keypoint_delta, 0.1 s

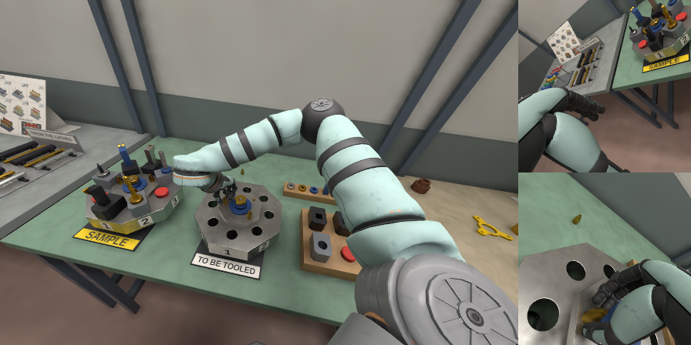R -75 412 385, 0 100 0, 61 0 79, 20, tips 12 22 105, 20 55 105, 5 56 105. L -386 166 -116, 0 100 0, 58 0 -81, 81, tips 13 10 103, 18 -89 104, 3 -90 105. Base. Head -36 31. Camera 1367, 5 61 79, 100 -8 0

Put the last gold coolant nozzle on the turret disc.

R500500500497500496503500503t500499500i500502500m500502500 B500500500
